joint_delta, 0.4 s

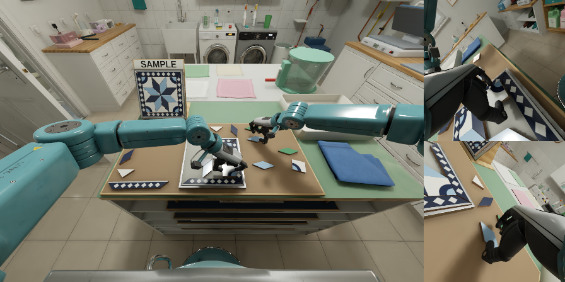R joints 97 43 -115 88 69 -31 35, 590 -208 31, 0 0 -100, 90 43 0, 23, tips 17 20 106, 16 74 107, 6 44 74. L joints 81 18 -92 95 84 -48 -16, 411 -63 38, -2 0 -100, 0 100 0, 27, tips 17 -18 107, 16 -76 108, 7 -45 63. Torso joints 307. Base. Head 0 49. Camera 146 0 510, 66 0 -75, 0 -100 0

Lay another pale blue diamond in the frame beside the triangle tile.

R495498501500483500515501t500500500i500499500m500500500 L499498503491514495484485t501488497i502512496m500500500 B500500500 E499500
